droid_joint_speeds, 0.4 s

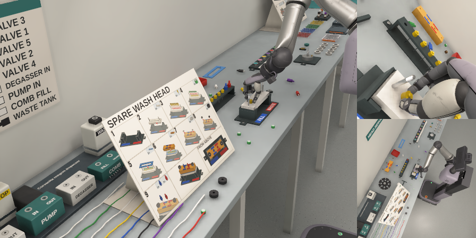R joints 127 4 50 121 65 57 -56, 422 65 70, 3 0 -100, 100 1 3, 2, tips 13 29 105, 13 50 105, 6 37 54, -9 35 49. Torso joints 769. Base. Camera -110 1369 711, 49 -74 -45, -85 -53 -5

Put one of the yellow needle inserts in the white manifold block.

[0.00, 0.00, 0.00, 0.00, 0.00, 0.00, 0.00, 0.89, 0.000, -0.021, 0.003, -0.001, 0.019, 0.003, 0.000, 0.000, 0.000, 0.000, 0.000, 0.000, 0.000, 0.000, 0.000, 0.000]
